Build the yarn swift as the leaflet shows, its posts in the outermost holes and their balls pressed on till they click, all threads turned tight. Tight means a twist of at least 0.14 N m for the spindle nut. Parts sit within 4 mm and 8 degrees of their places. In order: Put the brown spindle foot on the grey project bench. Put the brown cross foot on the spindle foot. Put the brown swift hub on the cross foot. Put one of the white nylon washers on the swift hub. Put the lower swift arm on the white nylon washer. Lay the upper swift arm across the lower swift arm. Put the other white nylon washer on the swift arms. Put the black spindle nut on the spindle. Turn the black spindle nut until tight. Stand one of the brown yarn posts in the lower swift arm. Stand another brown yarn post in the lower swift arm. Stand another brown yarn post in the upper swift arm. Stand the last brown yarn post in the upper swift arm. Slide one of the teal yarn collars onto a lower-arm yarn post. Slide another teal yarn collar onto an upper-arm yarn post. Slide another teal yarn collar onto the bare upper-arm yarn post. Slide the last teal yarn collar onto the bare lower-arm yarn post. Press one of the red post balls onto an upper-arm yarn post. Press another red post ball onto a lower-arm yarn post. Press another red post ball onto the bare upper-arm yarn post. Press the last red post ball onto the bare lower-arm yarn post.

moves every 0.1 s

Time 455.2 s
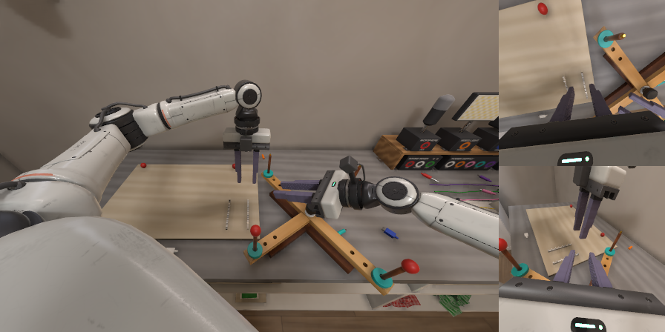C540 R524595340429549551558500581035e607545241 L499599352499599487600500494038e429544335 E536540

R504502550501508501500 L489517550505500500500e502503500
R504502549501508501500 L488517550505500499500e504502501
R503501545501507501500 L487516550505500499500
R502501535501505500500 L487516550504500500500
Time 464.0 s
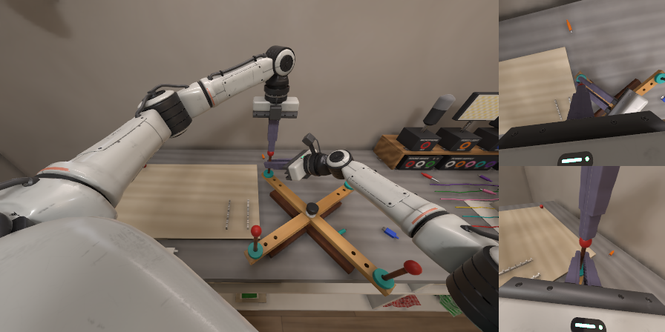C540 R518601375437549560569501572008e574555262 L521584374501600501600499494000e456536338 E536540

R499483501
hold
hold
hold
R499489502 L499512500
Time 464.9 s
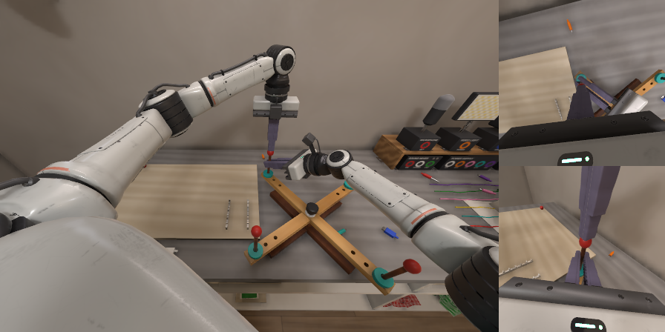C539 R518600376436547560569501572008e574556262 L520583374500600500600500494000e457536338 E536540

L499501500500500500500
hold
R500503500
hold
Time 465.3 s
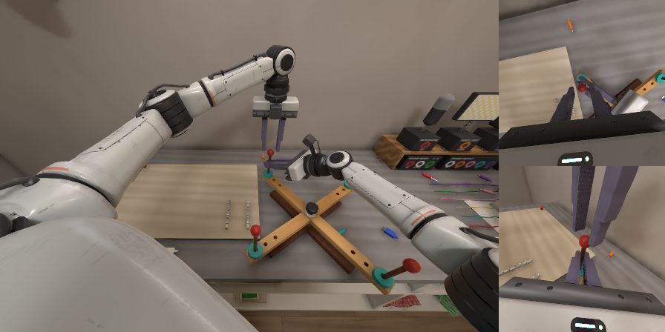C540 R518601376436547561569500572008e574556262 L520583374500600500600500494037e457536338 E536540

L501501500
L500508500
L500515500
L500517501
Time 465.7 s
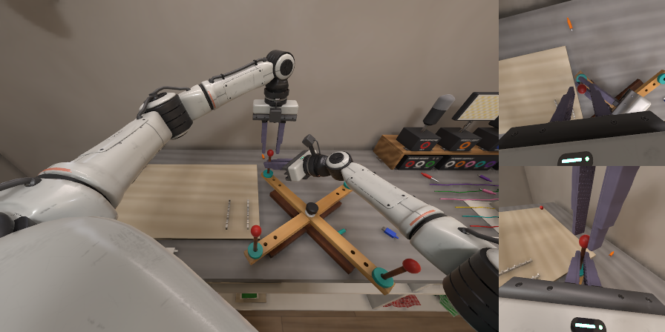C540 R518601376436547561569500572008e574556262 L520587374500600500600500494037e456538338 E536540

L500515500
L500510500
L500503500
hold
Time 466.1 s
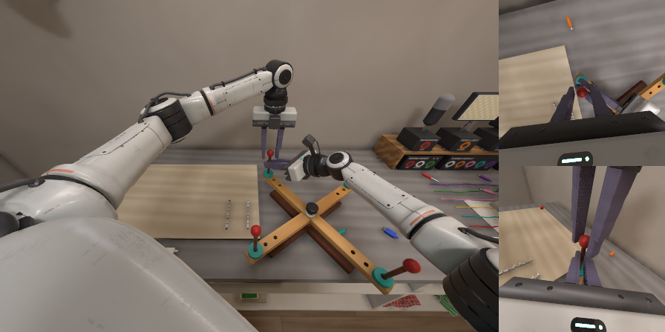C540 R518601376436547561569500572008e574556262 L520591374500600500600500494037e456540338 E536540

L500500500500500500463
L500500500
hold
hold
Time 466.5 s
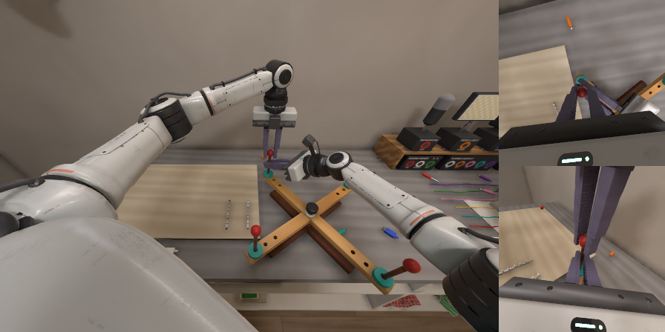C540 R518601376436547561569500573008e574556262 L520591374500600500600500494023e456540338 E536540

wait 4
R500501500 L500499500
R500502500 L500498500
L498498500
L497498500
R501503501 L498498500
hold
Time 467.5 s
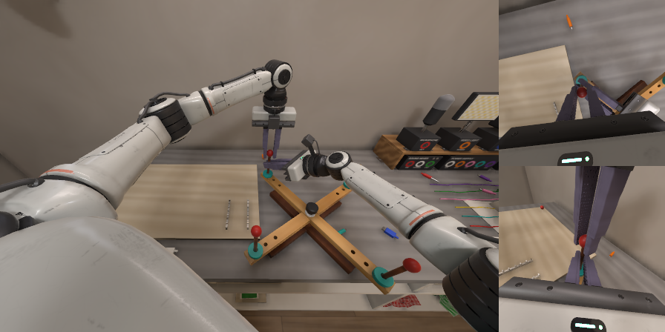C539 R517601376436547560569500573008e573556262 L520591374500600500600500494023e455540338 E536540

R502503501 L500498500
hold
hold
R501501501 L499499500
R501500501500501500526 L499500500500500500515
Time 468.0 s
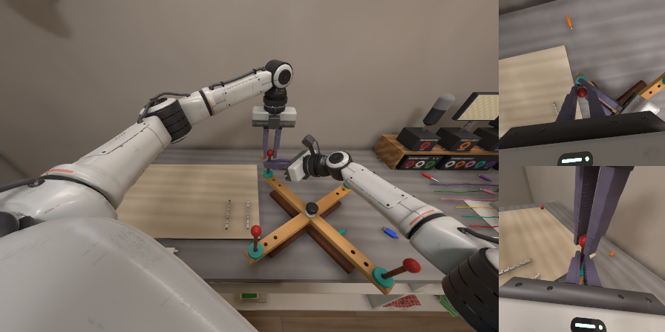C540 R518601376436547560569500573008e573556262 L520591374500600500600500494023e455540338 E536540

hold
hold
hold
hold
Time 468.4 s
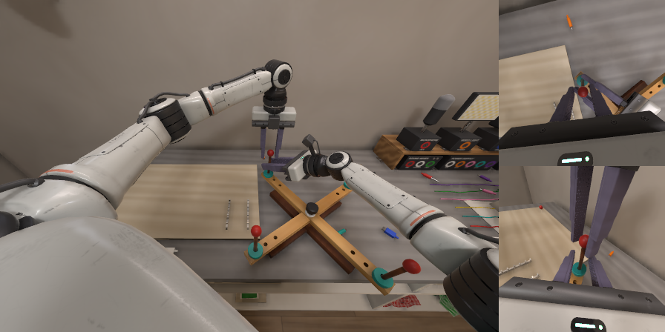C540 R518601376436547561569500572034e574556262 L520591373500600500600500494038e455540338 E536540

hold
R501499498 L500498500
R508495493 L500488500
R516489486e530490489 L499476500e502485500
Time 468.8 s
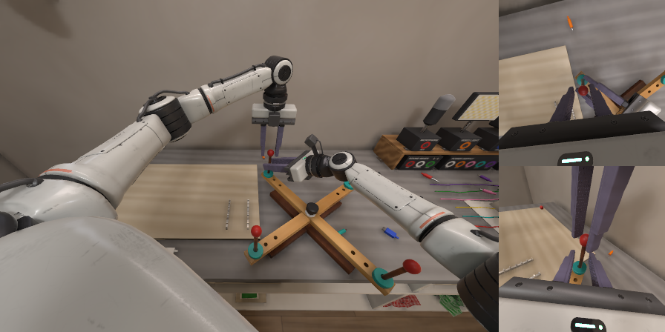C540 R519600374436547561569500572034e577556261 L520589373500600500600500494038e456539338 E536540

R523487479e539487483 L494467501
R527488473500501500500e544485477 L486467503502499501500e490479499
R532493468500503500500e547485470 L470484507503498501500e473487500
R537497464499505500500 L455504510504497501500e456500499
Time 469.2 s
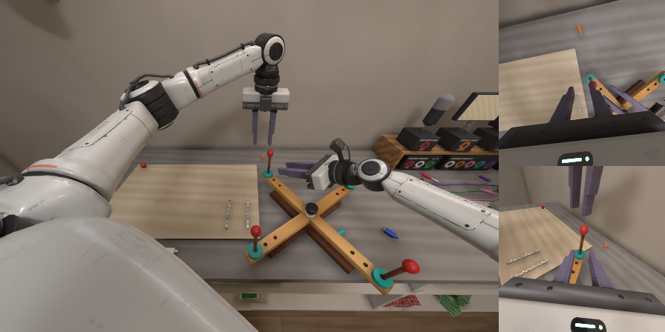C539 R533596361439547564572500569034e596549251 L510578376499600504600501496038e450532338 E536540

R540500465499505500500 L448514511505496501500
R543500469499505500500 L448515511505496502500
R547500474499506500500 L449514511505496502500
R549500478499507500500 L449514511505497501500
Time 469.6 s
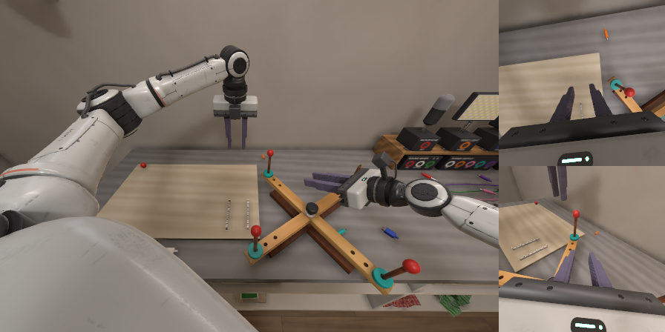C540 R554596348446548569579500562034e612544235 L487584381497599512600503502038e429535335 E536540

R551500484500507500500 L448514510505497501500
R553500490500507500500 L448513511505496501500
R555500497500507500500e509504480 L449513511505496501500
R555500504500507500500e504506490 L449514511505497501500
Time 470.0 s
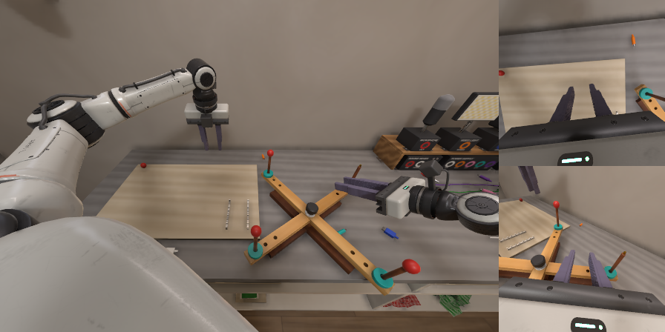C540 R577596345454548575585500552034e618546223 L464591385495598520600504508038e411538328 E536540

R552500510500507500500e500509498 L449514511505497502500
R547500514501506500500e497508504 L449514511505496501500
R537499513501505500500 L449514511505496501500
R525500510500504500500 L448514511505497501500
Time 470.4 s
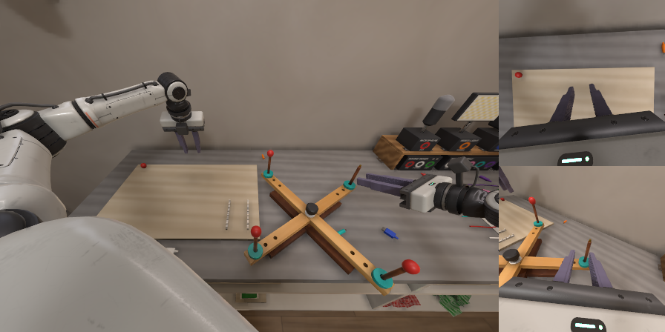C540 R596596350460547578589500546034e618549223 L441597390492596527599504513038e397539318 E536540

R513502507500502500500 L449513511506497501500
R503503505 L449513511506496501500
R499503503 L449513511506496500500
L448513511506497500500
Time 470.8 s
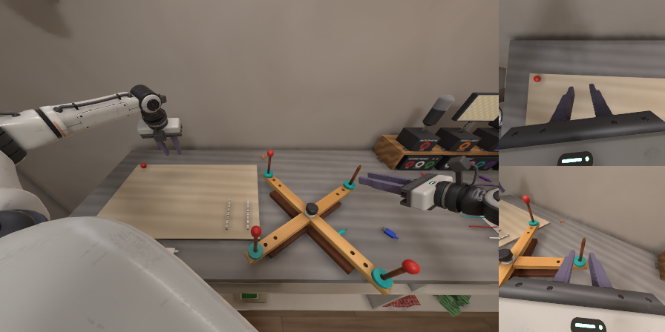C540 R598597352460547579589501545034e616551225 L421602394490594534598504519038e388537308 E536540

L449513510505497501500
L449513510505496501500
L449513511506496500500
L449513511506497500500
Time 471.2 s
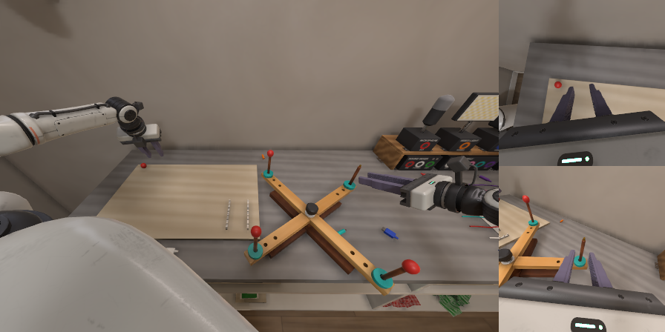C540 R598597352460547579590500545034e616551225 L395609399488590542597502524038e383536301 E536540

R500500500 L451513511506497500500e494501491
L453512510506497500500
L463509508505498500500
L474506505503499501500
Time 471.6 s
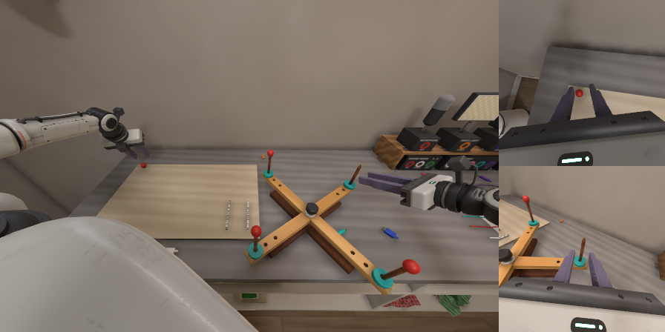C540 R598597352461547579590500545034e616551225 L377613403486587548596500528038e382536299 E536540

L487505502501499501500
L496505501
L500504501
hold
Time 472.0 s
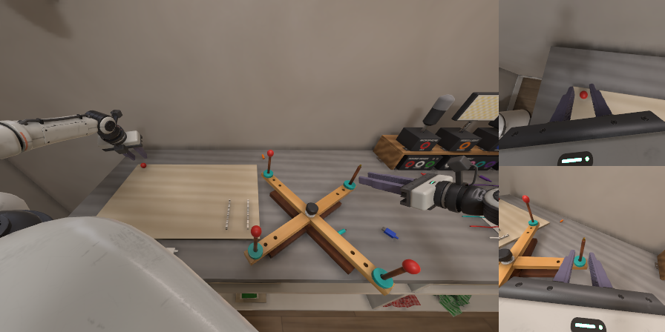C540 R598597352461547579590500545034e616551225 L375615404485586548596500529038e382536299 E536540

L501501500
hold
hold
hold
R497503507 L501508499
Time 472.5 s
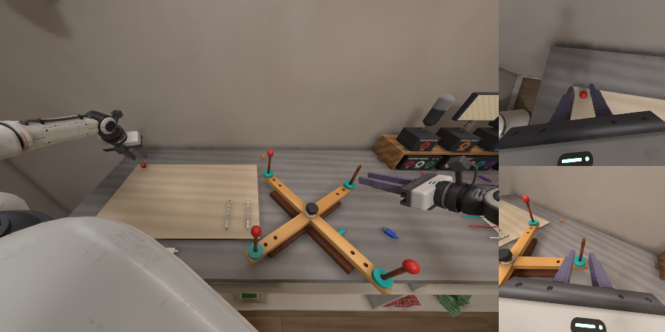C540 R598597352461547579590500545034e616551225 L375615404485586548596501529038e382536299 E536540

R493506514 L501517499
R491509517 L501521500500500499500
R492508516 L500520499
R493507514 L500515499
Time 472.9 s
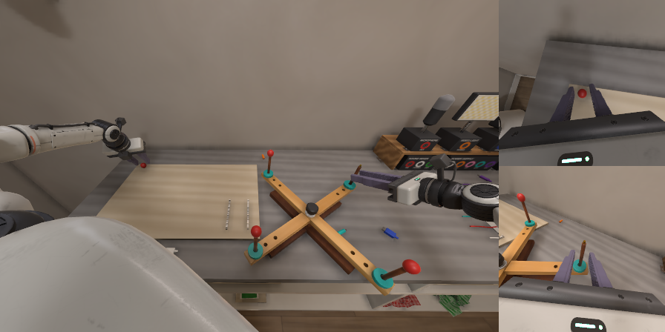C540 R594600358460547579589501545034e612553232 L375623403486587548596500529038e383537301 E536540

R495507511 L500510500
R498504506 L500505500
hold
R500499500
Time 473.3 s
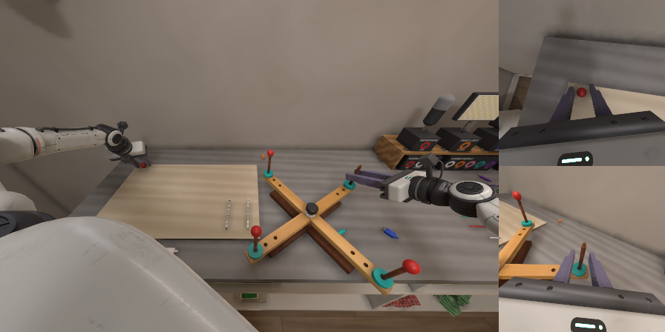C540 R593602361460547579589501545034e609555235 L376626403486587548596500529038e384537302 E536540

R500500500500500500466 L500499500500500500462
hold
hold
hold
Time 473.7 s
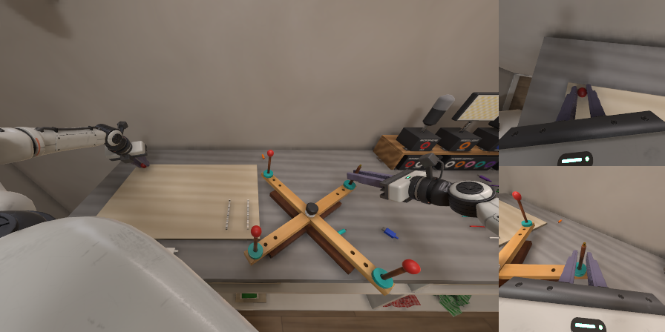C540 R593602362460547579589500545011e609555235 L376626403486587548596500529023e384537302 E536540

hold
hold
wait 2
L501488500
L505478497500501500500
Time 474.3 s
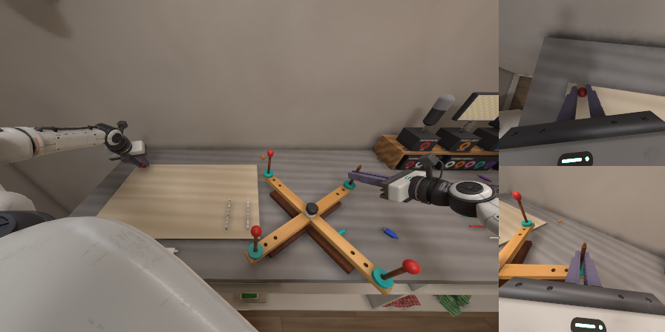C540 R593602362460547579589500545009e609555235 L376624403486587548596500529023e384537301 E536540

L521480489499504500500
L539487482498507500500
R500500500 L548490478498508501500
L550491476497508500500e494497488
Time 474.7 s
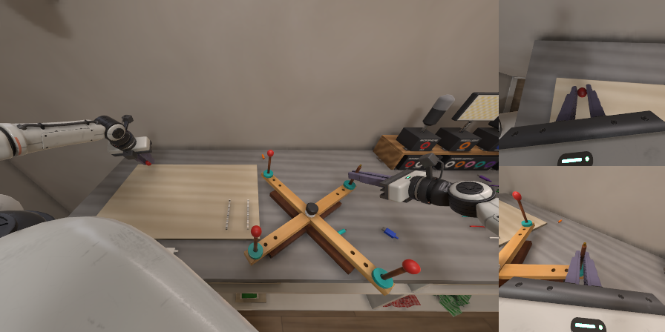C540 R593602362460547579589500545009e609555235 L387618398489587548598501522023e380534295 E536540

L550491477497509499500e496501492
L550491478497509500500
L551492479498509500500
L551491480498509499500
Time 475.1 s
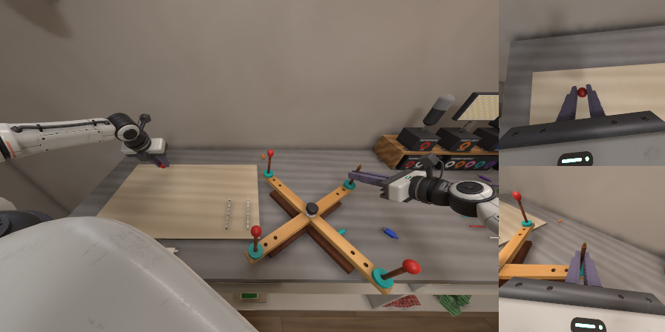C540 R593601362460547579589500545009e609555235 L412613387495589546600502507023e379533293 E536540

L551491480498509499500
L552491481498509500500
L552491482498509500500
L551491483498509499500
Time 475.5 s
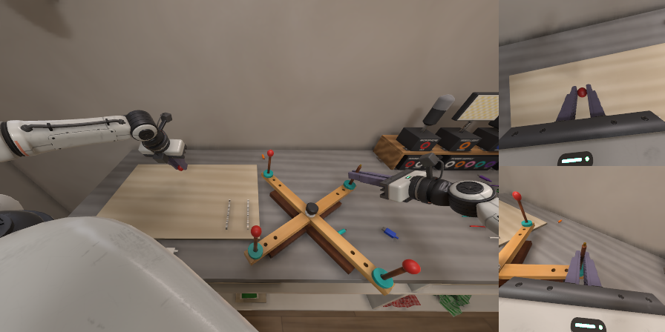C540 R593601362460547579590500545009e609555235 L435608378501590544600502493023e381534297 E536540

L551491483498508499500
L552491484499508500500
L553490486499509500500
R500500500501500500500 L553490486499509499500
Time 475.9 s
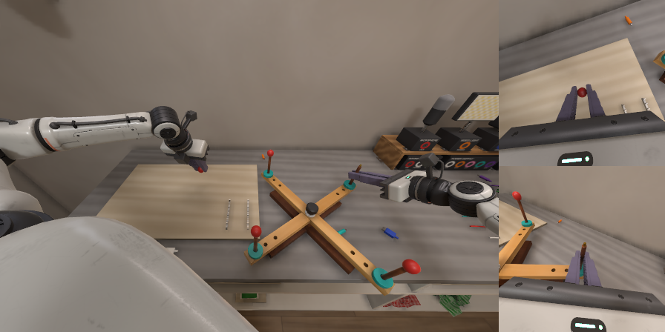C540 R593601362460547579590500545009e609555235 L458604371507591542598501480023e388537307 E536540

L553491487499509499500
L553491488500509499500e528506530
L554490488500509499500e531503529
L554490488500509499500
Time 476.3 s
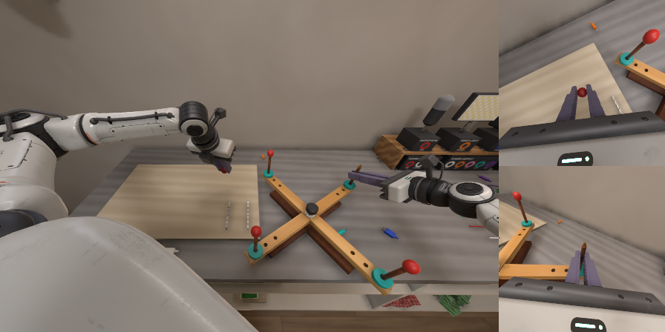C540 R593602362461546579590500545009e609555235 L482600366514591540594500467023e400541320 E536540

L553491489500509499500
L553490490500509499500
L553490491500509499500
L554490492501509499500
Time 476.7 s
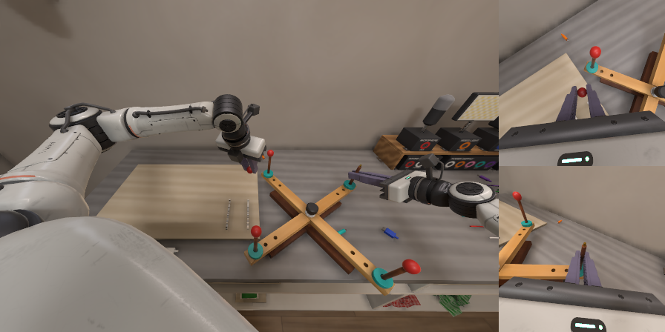C540 R593602362461546579590500545009e609555235 L506596361520591537589499454023e418542331 E536540

L554490492501509499500
L554490493501509498500
L554490494501509498500
L554490495501509499500e545493507
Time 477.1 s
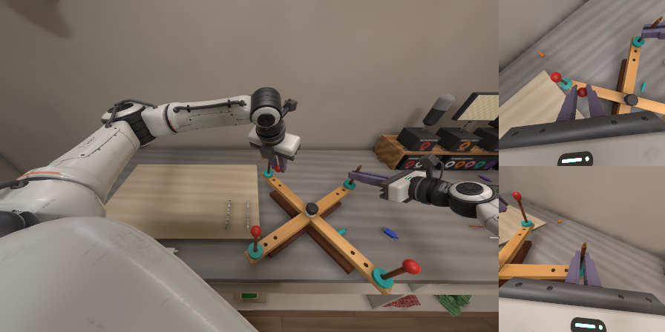C540 R593602362461546579590500545009e609555235 L530591358526590535582499443023e438542337 E536540

Re500498500 L555490496501508499500
L555489497502508498500e546496500
Re499499501 L554489497502509498500e544498497
L553492498502509498500
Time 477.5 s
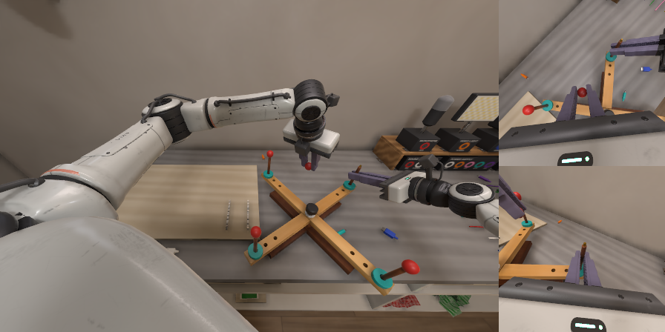C539 R593602362461546579590500545009e609555235 L554587357531589533574499432023e459540338 E536540

L555490499502508498500
L555490499502508498500
L553490500503508498500
L549491501503508497500
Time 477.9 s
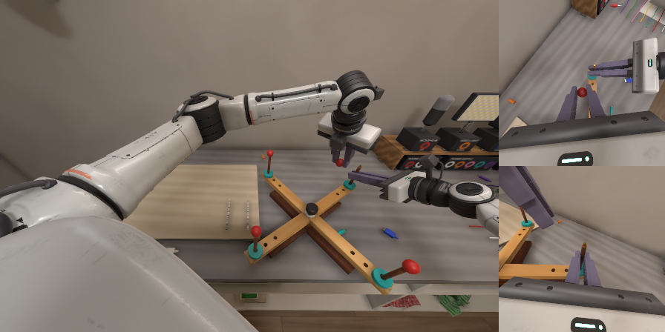C540 R593602362461546579590500545009e609555235 L575583356536588531566499425023e479537332 E536540

L539492501502506498500
L527495501501504498500
L515499501
L505504502
